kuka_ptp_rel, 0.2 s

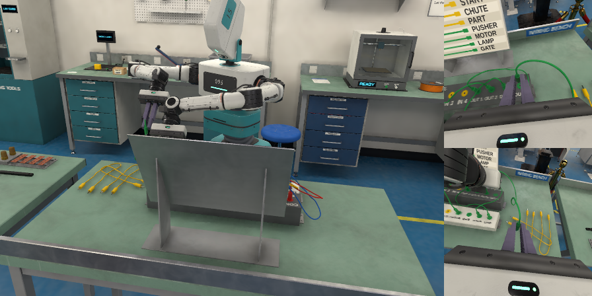R joints 96 47 -86 123 -120 63 54, 529 -74 207, 65 37 -67, 51 -86 2, 12. L joints 98 19 -104 83 -129 85 99, 667 169 146, 64 38 -67, 50 -87 -1, 12. Torso joints 358. Base. Camera 1434 1078 725, -71 -58 -39, -64 77 3

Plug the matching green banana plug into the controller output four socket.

R: GRIP(0.0)
L: PTP_REL {A1 -1.77, A2 -0.37, A3 -0.78, A4 -0.81, A5 -1.45, A6 -1.19, A7 0.97}
L: GRIP(0.2)
